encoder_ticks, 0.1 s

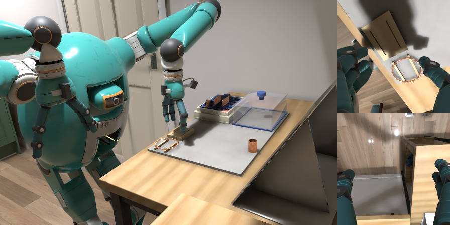R joints -4 114 49 133 -61 89 147, 311 -295 161, 0 0 -100, 0 100 0, 126, tips 0 -75 146, 12 74 147, -12 74 147. L joints 129 55 -96 124 -75 71 59, 369 72 68, -3 1 -100, 85 -53 -3, 83, tips 0 51 145, 12 -49 147, -12 -49 147. Torso joints 417. Base. Camera 878 -652 437, -56 75 -35, 82 57 -8
2000,3346,2600,3560,1357,3059,3716,126,0,-75,146,12,74,147,-12,74,147,3515,2679,950,3461,1199,2854,2716,83,0,51,145,12,-49,147,-12,-49,147,417,0,0,2048

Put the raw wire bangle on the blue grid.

2001,3345,2601,3560,1358,3059,3716,126,0,-75,146,12,74,147,-12,74,147,3521,2597,953,3420,1188,2830,2885,83,0,51,145,12,-49,147,-12,-49,147,417,0,0,2048
